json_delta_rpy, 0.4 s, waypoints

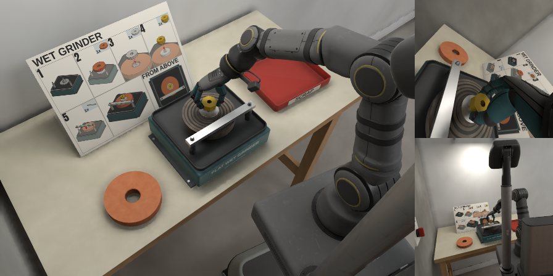R 442 185 156, 0 0 -100, 35 94 0, 34, tips 14 16 105, 21 62 105, 5 63 105. Base. Camera -126 464 881, 52 -25 -81, -42 -91 2

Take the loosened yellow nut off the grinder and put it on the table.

{"arm": {"position": {"x": 0.7, "y": -0.2, "z": 17.1}, "rotation": {"roll": -0.2, "pitch": -0.2, "yaw": 11.6}, "grip": 0.22, "thumb": {"thumb_x": 0.0, "thumb_y": 12.1, "thumb_z": -2.1}, "index": {"index_x": -0.9, "index_y": -5.7, "index_z": -1.0}, "middle": {"middle_x": 0.0, "middle_y": -6.3, "middle_z": -1.8}}, "base": {"forward": 0.1, "left": -0.1, "turn_left": 0.0}}
